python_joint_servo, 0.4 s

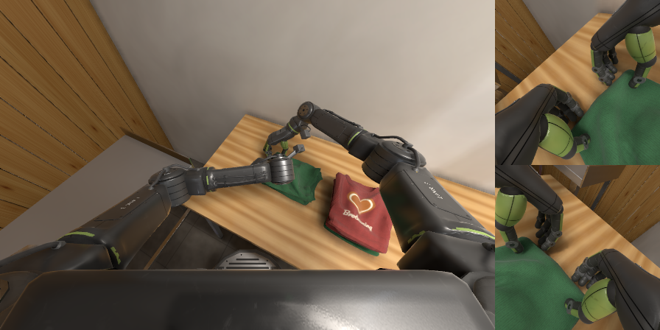R joints 67 25 -77 53 106 -71 -60, 538 -123 27, -22 -5 -97, 13 99 -8, 29, tips 15 25 124, 21 68 125, 4 69 126, -12 69 122, -27 71 109. L joints 53 0 -82 90 19 -106 125, 439 -73 29, 8 -21 -97, -75 -66 8, 29, tips 15 -25 124, 21 -69 125, 4 -69 126, -13 -69 121, -27 -70 109. Torso joints 459. Base. Head 0 55. Camera 96 -2 597, 57 0 -82, 0 -100 0
right.servo_j([1.167, 0.429, -1.351, 0.917, 1.852, -1.240, -1.039])
right.gripper.move(0.029)
right.move_thumb(0.015, 0.025, 0.124)
right.move_index(0.021, 0.068, 0.125)
right.move_middle(0.004, 0.069, 0.126)
right.move_ring(-0.012, 0.069, 0.122)
right.move_little(-0.027, 0.071, 0.109)
left.servo_j([0.921, 0.005, -1.438, 1.577, 0.335, -1.850, 2.181])
left.gripper.move(0.029)
left.move_thumb(0.015, -0.025, 0.124)
left.move_index(0.021, -0.069, 0.125)
left.move_middle(0.004, -0.069, 0.126)
left.move_ring(-0.013, -0.069, 0.121)
left.move_little(-0.027, -0.070, 0.109)
torso.move(0.459)
base.move(0.000, 0.000, 0.000)
head.move(0.000, 0.960)

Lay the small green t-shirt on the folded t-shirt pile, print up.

right.servo_j([1.157, 0.419, -1.349, 0.897, 1.850, -1.235, -1.054])
right.gripper.move(0.028)
right.move_index(0.021, 0.069, 0.125)
right.move_ring(-0.013, 0.069, 0.122)
left.servo_j([0.910, 0.008, -1.444, 1.568, 0.324, -1.833, 2.183])
left.move_thumb(0.015, -0.024, 0.124)
left.move_index(0.021, -0.069, 0.126)
left.move_middle(0.004, -0.069, 0.125)
base.move(0.000, 0.000, 0.001)
